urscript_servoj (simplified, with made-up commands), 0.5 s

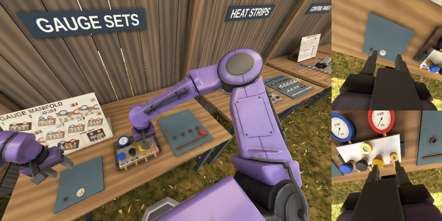R joints 129 18 50 112 -42 -66 87, 419 -50 121, 0 0 -100, 3 -100 0, 44. L joints 127 72 52 121 67 99 -155, 427 307 142, 0 0 -100, 19 -98 0, 50. Torso joints 784. Base. Camera 124 -30 644, 64 -28 -72, -40 -92 0
right: servoj([2.2456, 0.3163, 0.8651, 1.9559, -0.7337, -1.1484, 1.5238])
right: rq_move(134)
left: servoj([2.2116, 1.2633, 0.9018, 2.1071, 1.1716, 1.7295, -2.7047])
left: rq_move(119)
set_torso([0.784])
set_base([0.000, 0.000, 0.0000])

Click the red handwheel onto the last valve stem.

right: servoj([2.4104, 0.7453, 0.6538, 2.1601, -0.8328, -1.2481, 1.3455])
left: servoj([2.2128, 1.2626, 0.9023, 2.1077, 1.1713, 1.7309, -2.7042])
set_base([0.000, 0.000, -0.0002])
